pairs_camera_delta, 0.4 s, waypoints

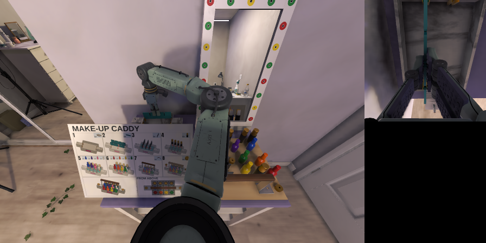R -156 -54 732, 3 72 69, -1 69 -72, 3. Base. Camera 554, 0 -72 -70

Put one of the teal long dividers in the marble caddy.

position x=+3 y=+13 z=+12 rotation rx=+0.4 ry=-1.7 rz=+1.8 grip=-3 | base forward=+0 left=+0 turn_left=+0.0
